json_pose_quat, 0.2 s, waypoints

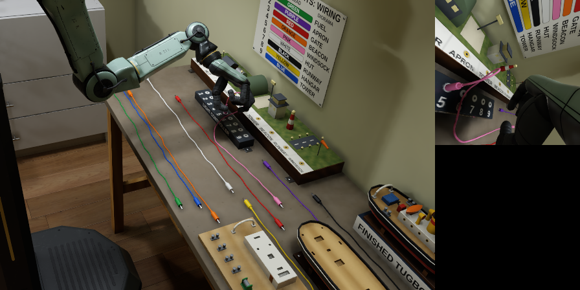R 573 -84 102, -22 -55 -80, 88 -47 8, 14, tips 22 33 128, 23 80 131, 8 53 89, -14 48 80. Base. Camera -91 -1141 916, 41 69 -60, 89 -44 10
{"arm": {"position": [0.573, -0.084, 0.102], "rotation": [0.192, 0.821, 0.476, -0.248], "gripper": 0.014, "thumb": [0.022, 0.033, 0.128], "index": [0.023, 0.080, 0.131], "middle": [0.008, 0.053, 0.089], "ring": [-0.014, 0.048, 0.080]}, "base": [0.000, 0.000, 0.000]}

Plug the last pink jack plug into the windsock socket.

{"arm": {"position": [0.570, -0.126, 0.102], "rotation": [0.131, 0.899, 0.352, -0.224], "thumb": [0.022, 0.033, 0.129]}}
